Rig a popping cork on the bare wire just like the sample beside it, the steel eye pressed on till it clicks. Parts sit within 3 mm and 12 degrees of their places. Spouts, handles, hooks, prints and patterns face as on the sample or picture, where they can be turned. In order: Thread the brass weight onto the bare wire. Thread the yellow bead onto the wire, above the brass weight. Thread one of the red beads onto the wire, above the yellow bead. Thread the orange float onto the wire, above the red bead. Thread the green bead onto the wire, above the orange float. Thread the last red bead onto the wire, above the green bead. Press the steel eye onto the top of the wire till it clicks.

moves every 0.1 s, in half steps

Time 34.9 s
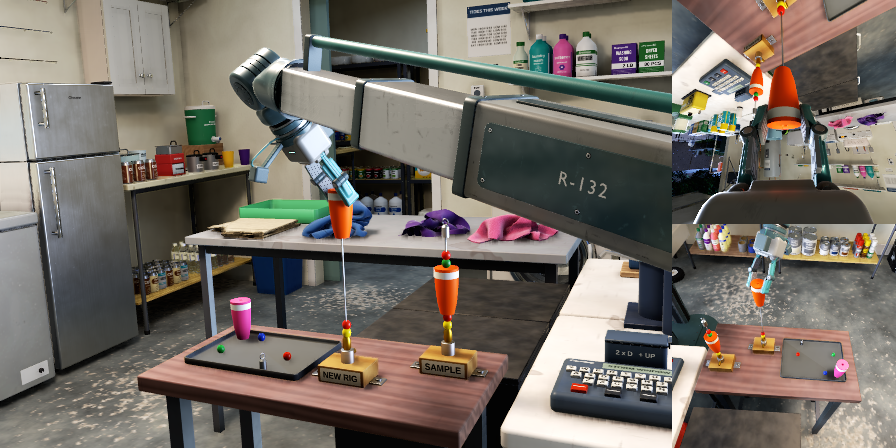C509 R501532521548582531446500584038e488490483

R500542500
R500560500
R500582500
R500598500
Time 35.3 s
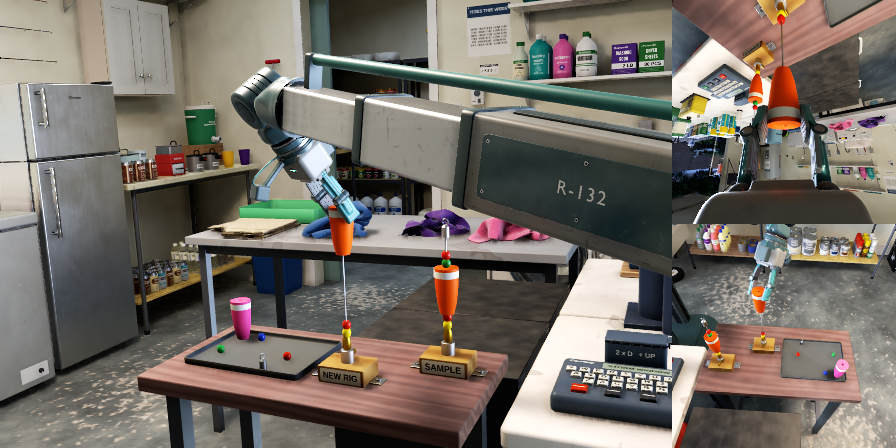C509 R501540521548582531446500584038e489498483

R500608500
R500612500
R500606500
R500592500
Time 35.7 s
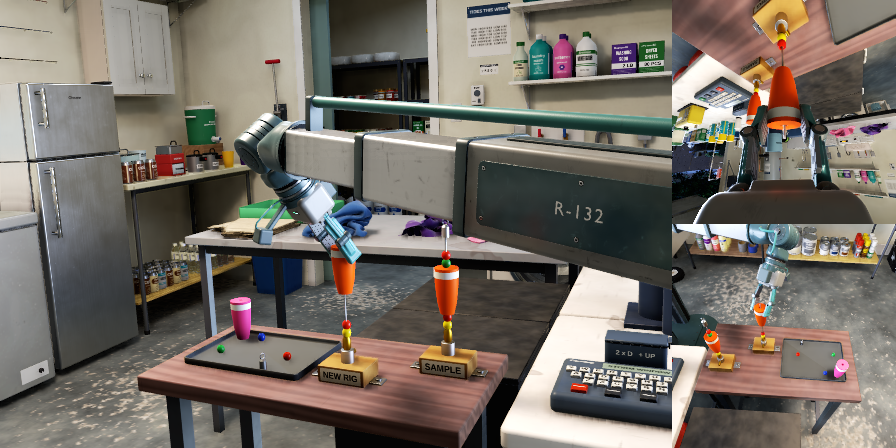C509 R501557521548582531446500584038e489512483

R500570500
R500550500500500500520
R500528500
hold
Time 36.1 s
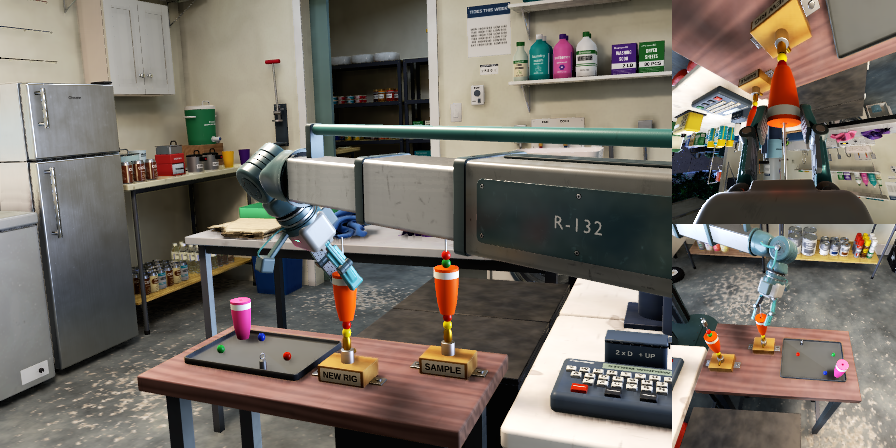C509 R501567521548582531446500584044e489521482

R500506500
hold
hold
hold
hold
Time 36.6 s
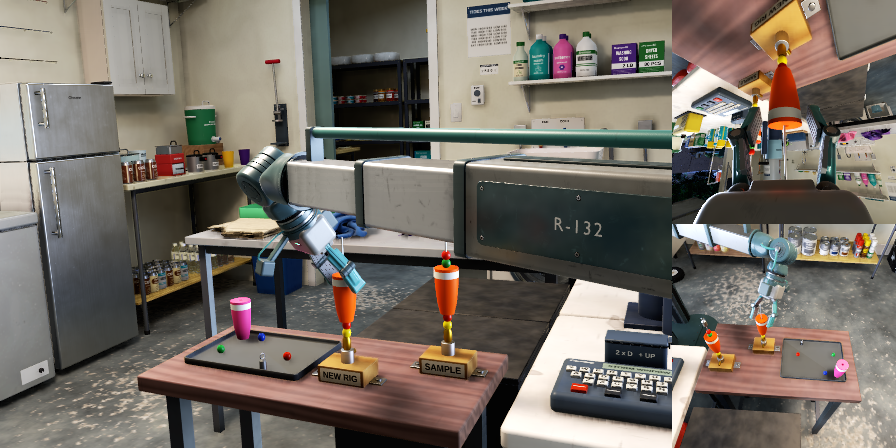C509 R501567521548582531446500584059e489521482

R483496493
R465496488
R432498483500498500500
R406504487500498500467
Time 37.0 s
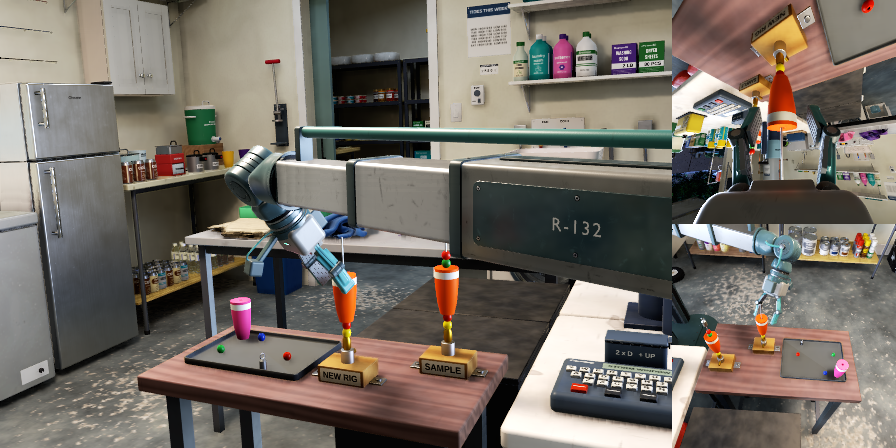C509 R495567519548582532445500584058e485521481

R380514499500496500500
R366524513500496500500
R363532531500494500500
R366538547
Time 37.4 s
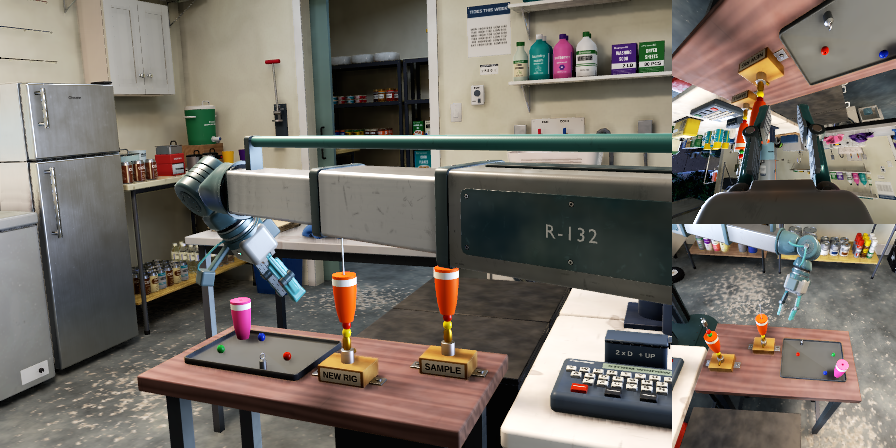C509 R475571521548582533443500582027e467523483

R372544560498494501500
R378548572499494502500
R385550583501492502500
R394552591501492502500
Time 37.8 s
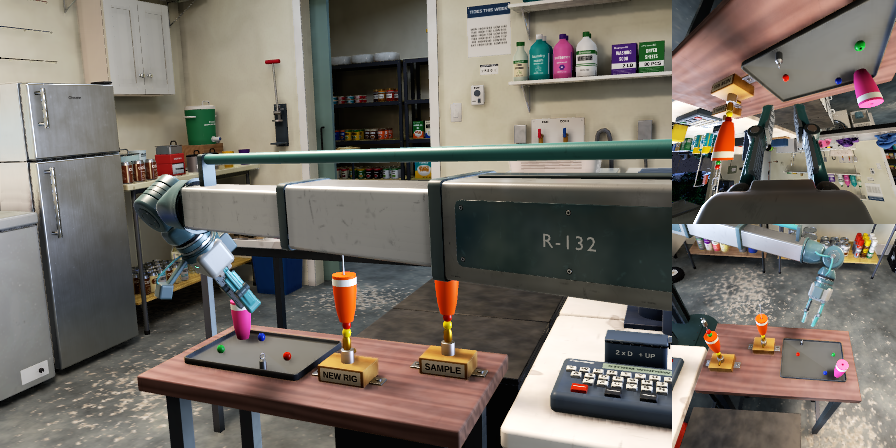C509 R456578532546582534441500580025e449530493

R402556598
R412562604500494500500
R424564602
R440564593
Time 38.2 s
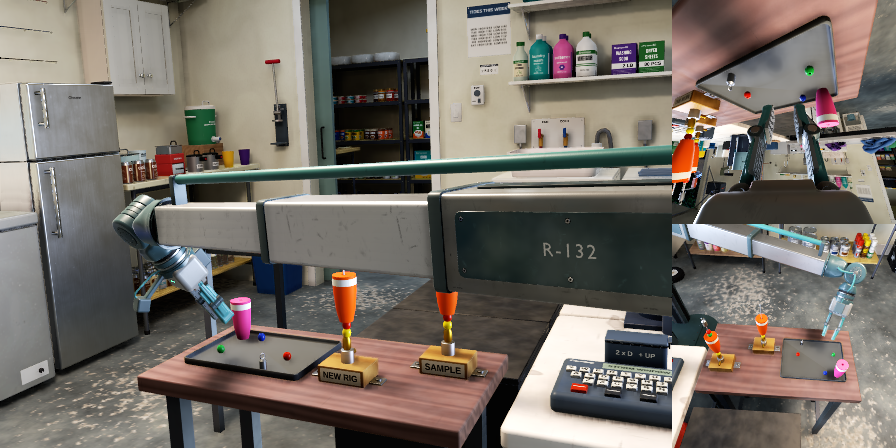C509 R442587548546582535439500579025e435538508

R458560569
R475552547
R489534524
hold
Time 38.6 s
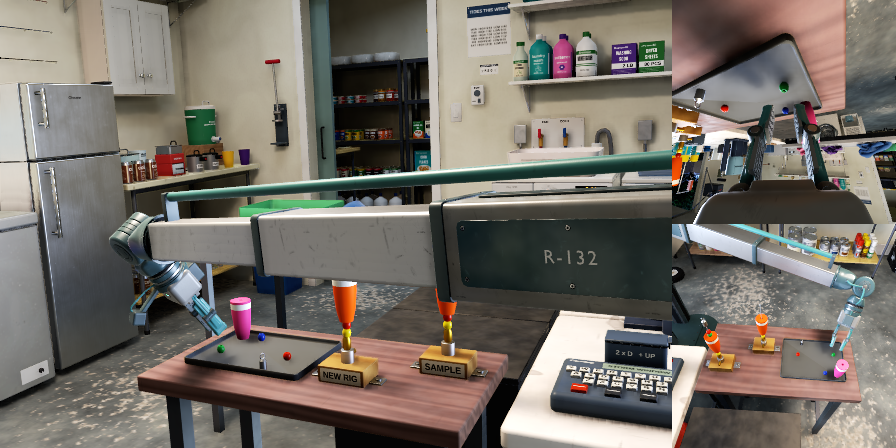C509 R438595555545582535438500579025e429546517

hold
hold
hold
R502512501
R507524504
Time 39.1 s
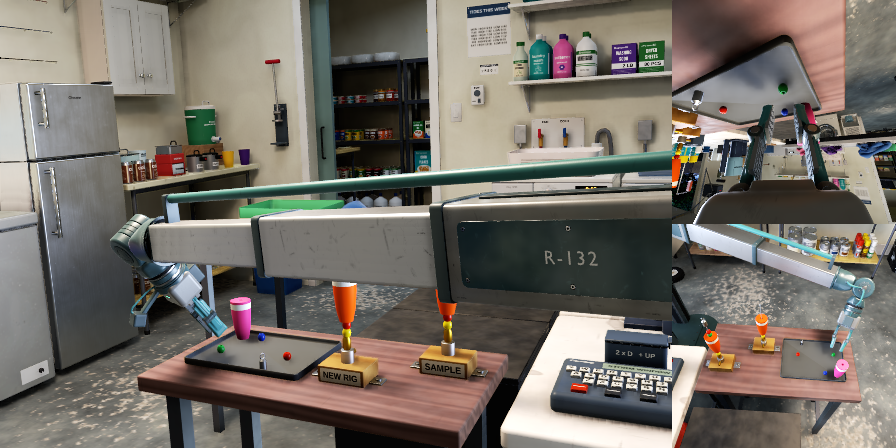C509 R438596556545582536438500579025e429547517

R511538507
R513542509
R511538507
R507532504
